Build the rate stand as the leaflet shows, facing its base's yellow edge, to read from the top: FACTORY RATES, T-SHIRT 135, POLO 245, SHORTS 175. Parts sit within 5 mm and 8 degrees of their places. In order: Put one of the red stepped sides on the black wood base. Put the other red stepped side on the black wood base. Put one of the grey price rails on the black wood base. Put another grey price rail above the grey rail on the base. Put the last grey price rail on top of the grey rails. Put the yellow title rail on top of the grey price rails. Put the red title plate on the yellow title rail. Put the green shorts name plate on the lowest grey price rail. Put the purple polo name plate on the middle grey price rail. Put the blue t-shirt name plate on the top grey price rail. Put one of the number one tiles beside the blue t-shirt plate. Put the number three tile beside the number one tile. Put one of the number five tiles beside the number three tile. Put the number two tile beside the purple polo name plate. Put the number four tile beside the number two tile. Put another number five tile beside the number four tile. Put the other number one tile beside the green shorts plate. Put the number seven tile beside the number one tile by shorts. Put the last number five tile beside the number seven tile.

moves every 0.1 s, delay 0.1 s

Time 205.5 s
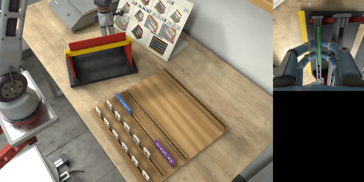C553 R467697481504599491530490405011t518487646i518513646m482514647r482487646e414578429

R500464499500498500500
R502454497500495500500
R504450491500490501500
R507451484500486502500
R511455475500485502500
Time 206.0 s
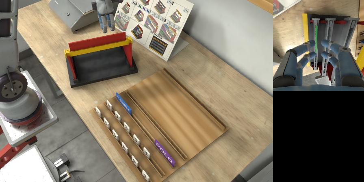C553 R468676478504600491540491409015t518485646i518515646m482515647r482485646e407573419

R515462468500484502500
R517471461500483502500
R519477456500484502500
R521484453500484502500
R522490452500484501500
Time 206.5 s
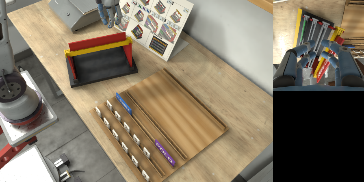C553 R477658458503600494566493425015t518485646i518515646m482515647r482485646e403569407

R521495451500483501500
R521498451499483501500
R521502451499484501500
R521504451500484501500
R521507451500483501500
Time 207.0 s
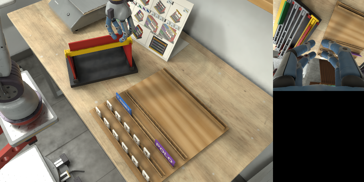C553 R489657432502600495586495448015t518485646i518515646m482515647r482485646e404568400

R522508452500483501500
R522510452500484501500
R521512452500484501500
R520514453500483501500
R520515453500483501500
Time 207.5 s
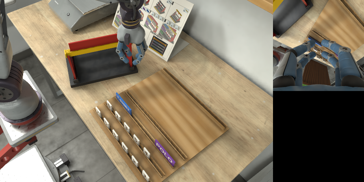C553 R500662405501600497597498477015t518485646i518515646m482515647r482485646e412570394

R521516453500484500500
R521517453500484500500
R520519454500483500500
R520520455500483501500
R519521455500484501500
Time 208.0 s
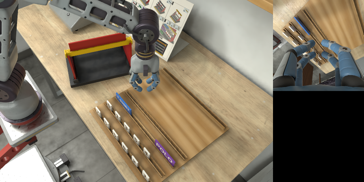C553 R511672380501600498600499508015t518485646i518515646m482515647r482485646e425575386

R520523455500484500500
R519524456500484500500
R518526457500484500500
R518528458500483500500
R518530459500483500500
